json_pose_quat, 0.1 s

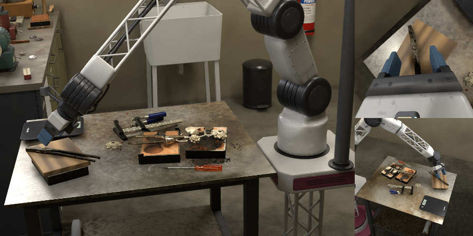R 939 270 111, 57 -33 -75, -50 -87 0, 67. Camera 768 1829 752, -13 -92 -37, -99 16 -5
{"arm": {"position": [0.939, 0.270, 0.111], "rotation": [0.089, 0.904, -0.241, 0.342], "gripper": 0.067}}

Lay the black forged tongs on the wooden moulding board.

{"arm": {"position": [0.924, 0.278, 0.153], "rotation": [0.089, 0.904, -0.241, 0.341], "gripper": 0.078}}
